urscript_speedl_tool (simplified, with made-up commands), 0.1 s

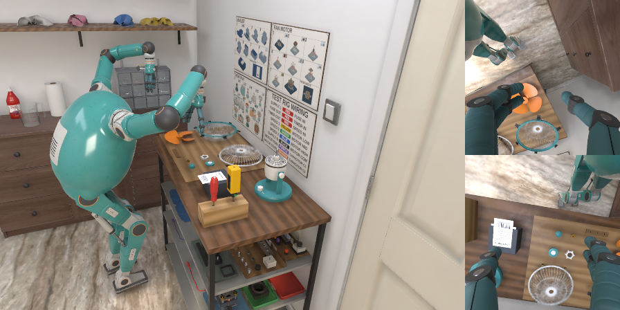R -160 546 1404, -10 99 -7, -57 0 82, 126, tips 0 -75 146, 12 74 147, -12 74 147. L -472 530 1949, 1 100 -1, 9 1 100, 59, tips 0 39 145, 12 -37 146, -12 -38 147. Base. Camera 821, 1 44 90, 100 -3 0

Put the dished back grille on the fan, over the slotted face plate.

right: speedl(in_tool([-0.023, -0.004, 0.002, -0.07, -0.07, 0.04]), a=5)
right: rq_move(0)
right: set_thumb([0.000, 0.000, 0.000])
right: set_index([0.000, 0.000, 0.000])
right: set_middle([0.000, 0.000, 0.000])
left: speedl(in_tool([0.000, 0.000, 0.000, 0.00, 0.00, 0.00]), a=5)
left: rq_move(133)
left: set_thumb([0.000, 0.000, 0.000])
left: set_index([0.000, 0.000, 0.000])
left: set_middle([0.000, 0.000, 0.000])
set_base([0.000, 0.000, 0.00])
